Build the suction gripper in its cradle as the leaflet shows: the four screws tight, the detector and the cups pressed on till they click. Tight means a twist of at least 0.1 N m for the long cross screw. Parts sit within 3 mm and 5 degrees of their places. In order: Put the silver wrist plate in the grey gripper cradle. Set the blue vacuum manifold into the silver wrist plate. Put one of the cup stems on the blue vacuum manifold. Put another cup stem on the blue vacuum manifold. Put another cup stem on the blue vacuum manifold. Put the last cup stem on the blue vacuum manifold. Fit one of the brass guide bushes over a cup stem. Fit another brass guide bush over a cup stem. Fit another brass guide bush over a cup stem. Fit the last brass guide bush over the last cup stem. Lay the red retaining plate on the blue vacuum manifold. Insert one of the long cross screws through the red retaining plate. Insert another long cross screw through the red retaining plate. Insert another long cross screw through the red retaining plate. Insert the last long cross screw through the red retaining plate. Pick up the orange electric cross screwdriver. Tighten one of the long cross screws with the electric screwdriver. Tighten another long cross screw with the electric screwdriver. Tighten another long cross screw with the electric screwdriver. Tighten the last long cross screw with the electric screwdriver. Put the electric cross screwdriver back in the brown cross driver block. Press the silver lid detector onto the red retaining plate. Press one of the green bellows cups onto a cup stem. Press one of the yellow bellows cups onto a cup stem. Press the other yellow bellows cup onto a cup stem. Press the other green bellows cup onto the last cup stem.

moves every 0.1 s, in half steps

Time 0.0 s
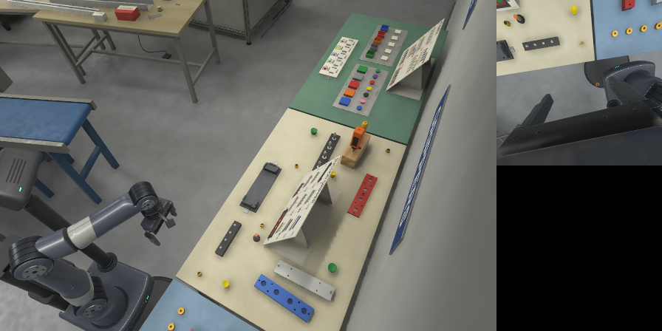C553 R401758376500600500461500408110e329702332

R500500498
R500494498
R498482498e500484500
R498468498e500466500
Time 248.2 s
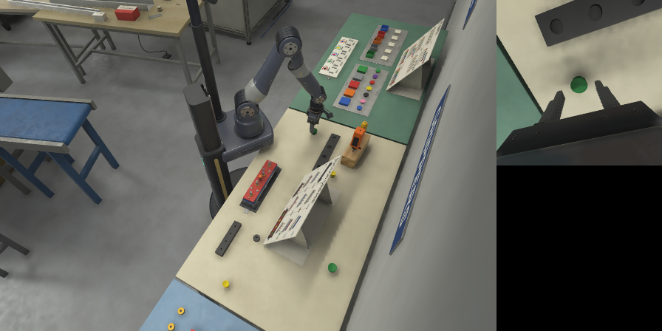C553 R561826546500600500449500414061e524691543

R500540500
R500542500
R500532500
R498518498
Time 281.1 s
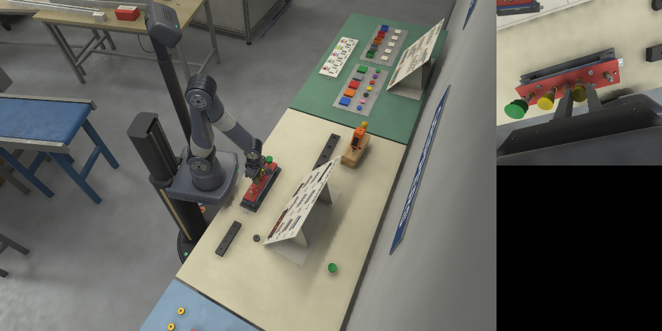C553 R482811457500600500450500414026e443677462

R500500500
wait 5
R500498500
R500496500
hold
hold
hold
R500500500500500500500
hold
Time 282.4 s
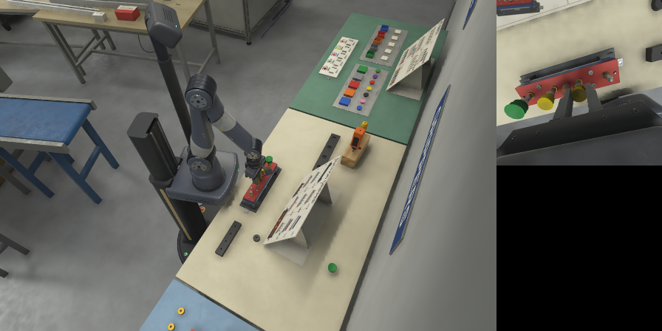C553 R482811457500600500450500414026e443677462

hold
hold
R498500498500500500515
R498500498500500500509
hold
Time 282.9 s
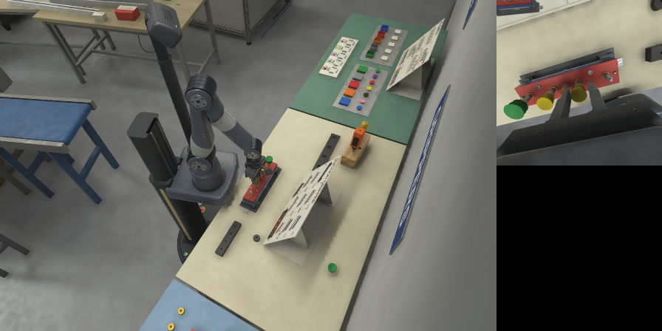C553 R482811457500600500450500414035e443677462

R500498500
R500496500
R500488500
R500478500502500500500
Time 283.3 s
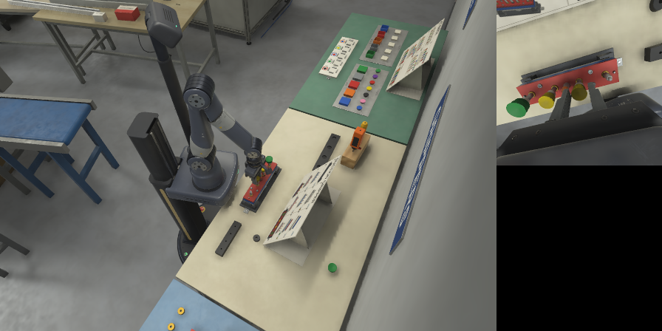C553 R482809458500600500450500414035e441677463

R500472500
R504468496
R511464491
R526460479
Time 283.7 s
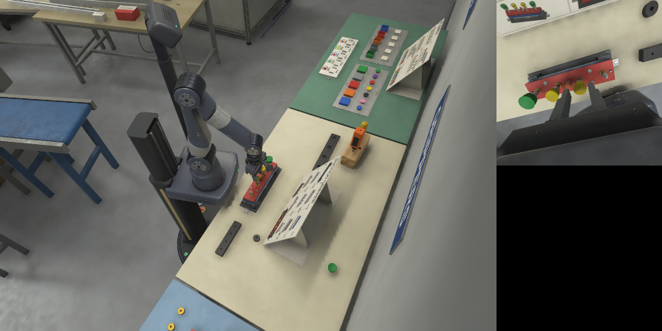C553 R484801456500600501450501414035e434676463

R548462464498498498500
R567470452498496498500
R576480445500496498500
R574488445500496498500
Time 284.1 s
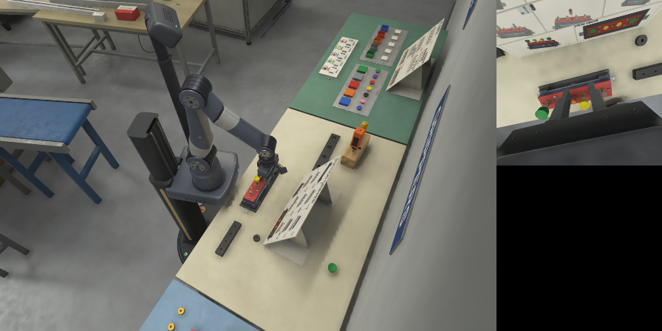C553 R496796448501600500452501413035e439677461

R563492453
R554496462498498498500
R541498469
R530500478
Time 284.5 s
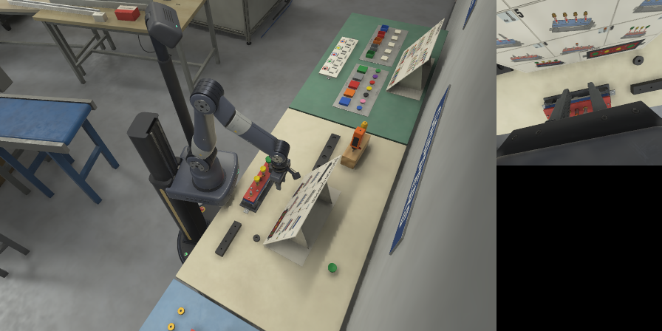C553 R509795438502600499453500412035e448679458

R519500486
R509500493
hold
R498498498500498498500
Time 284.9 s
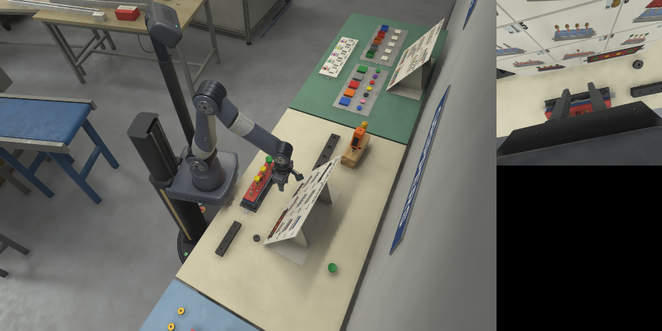C553 R511795437502600499453500412035e451680457

hold
hold
R500500500 B501497497
B505487487
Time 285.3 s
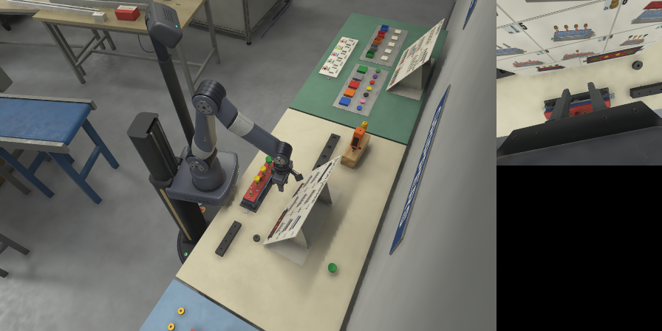C553 R511795436503600499453500412035e450680456

B509472473
B512461462
B513458460
B511465467
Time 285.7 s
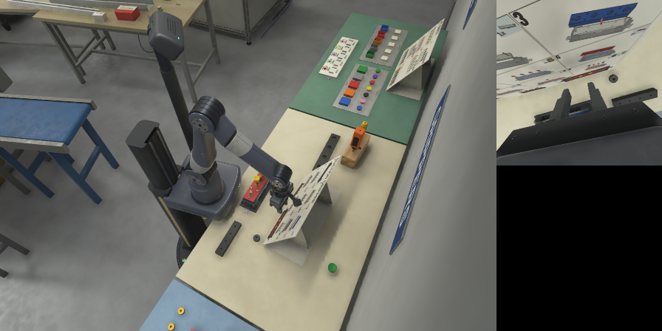C553 R507795407503600499444501417035e449680437

B506481482
hold
hold
hold
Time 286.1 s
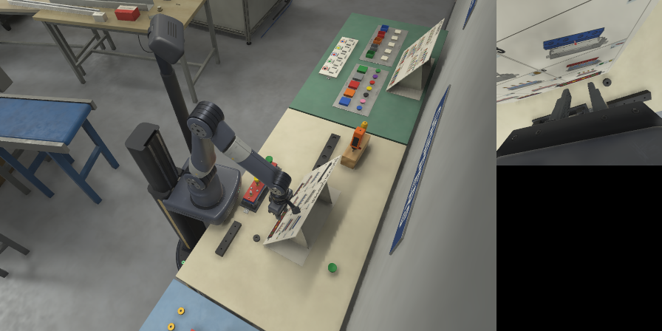C553 R506795403503600499442501418035e449680431

hold
hold
hold
R498498500
R500486500
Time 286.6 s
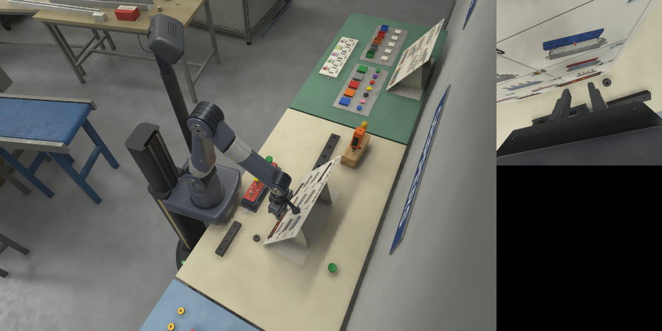C553 R506795403503600499442501418035e449680431

R502468498500500500526
R511444491
R520424484
R533416474500498500500
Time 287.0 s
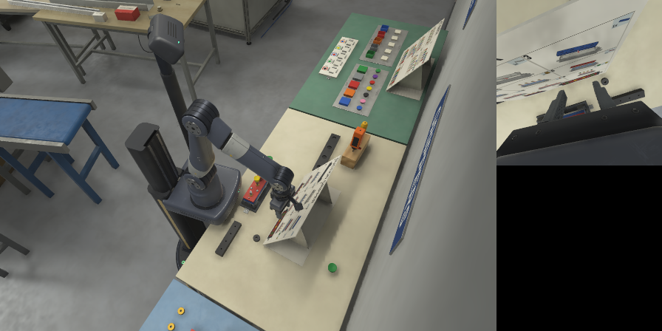C553 R509783401503600499442501418057e444678433

R544416465
R555428455
R564440446498498498500
R571460438
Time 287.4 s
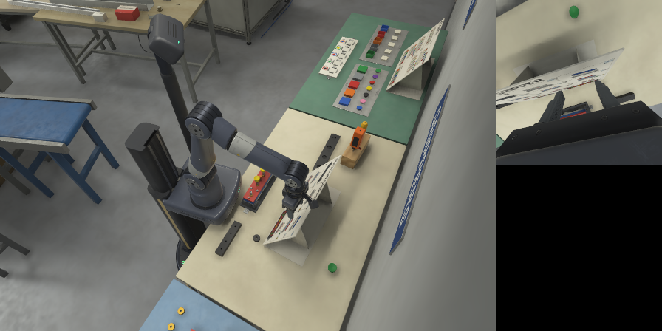C553 R519769394503600499443501418061e449680430

R575478433
R575504433
R573524433500498498500
R567544438
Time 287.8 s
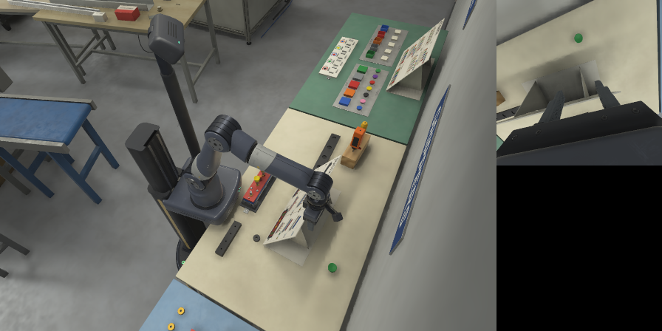C553 R535766380503600498444500417061e464687420

R562558443498498498500
R551572450498498498500
R543584455498498496500
R534590460498498496500
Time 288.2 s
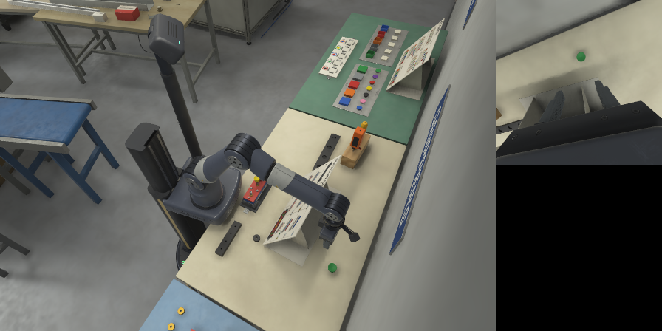C553 R549782367504600498446500416061e477699410

R524594465498496496500
R517598470
R513598476
R508594483498498498500
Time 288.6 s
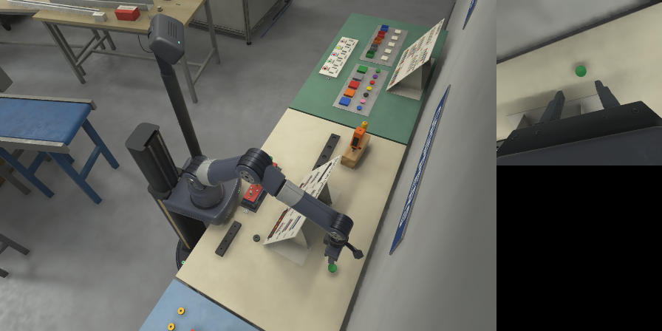C553 R554802360506600497447500415061e486711404

R503586490498496496500
R499570494
R500554496
R500538498
